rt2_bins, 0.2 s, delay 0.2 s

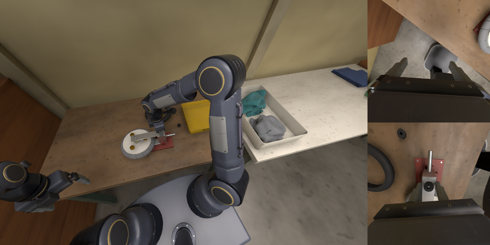R 433 -47 924, 0 0 -100, -100 0 0, 36. L 252 338 991, 0 0 -100, 36 -93 0, 110. Base. Camera 40 -27 1508, 55 -23 -80, -38 -92 0

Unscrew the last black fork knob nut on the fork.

0 128 128 128 128 128 127 255 128 128 128 128 128 128 0 128 128 128
